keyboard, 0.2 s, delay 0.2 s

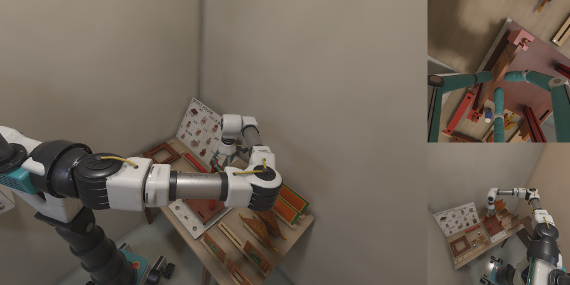R 104 836 671, 0 100 -1, -72 -1 -69, 21, tips 0 -18 199, 14 9 199, -14 9 199. Base. Camera 1037, 5 69 72, 100 -7 0

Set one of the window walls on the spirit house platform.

> r5 s1 x1
